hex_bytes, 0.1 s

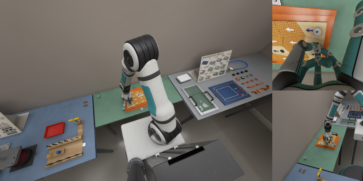R -83 808 427, 0 100 0, -84 0 54, 17, tips 0 -16 147, 112 -37 129, 10 13 146, -9 14 147, 20 7 93. Base. Camera 867, 0 83 56, 100 0 0

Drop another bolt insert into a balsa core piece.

7F87F9800800800800FC8800800800800800800800800800800800800800800800800800800
